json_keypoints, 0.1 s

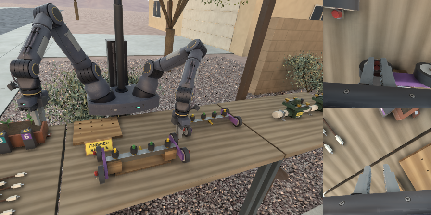R 395 -421 195, 0 0 -100, -88 48 0, 22. L 523 185 80, 0 0 -100, 100 0 0, 11. Base. Camera 1186 -211 641, -81 35 -47, 37 93 6
{"right": {"points": [395.2, -420.6, 315.1, 413.4, -430.5, 195.0, 376.8, -410.5, 195.1]}, "left": {"points": [522.9, 185.4, 199.9, 538.4, 184.9, 79.9, 507.6, 185.0, 79.9]}, "base": [0.0, 0.0, 0.000]}

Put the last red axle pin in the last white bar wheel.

{"left": {"points": [522.8, 185.5, 195.6, 536.4, 184.9, 75.6, 509.5, 185.1, 75.5]}}
